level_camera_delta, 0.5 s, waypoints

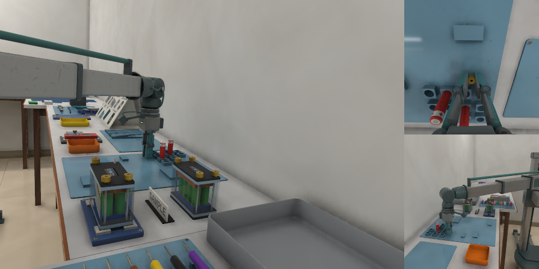R -167 267 941, 0 100 -1, -54 1 84, 14. Base. Camera 1086, 2 19 98, 100 -9 0

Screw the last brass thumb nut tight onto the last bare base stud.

R499446389501439500487 B500500500
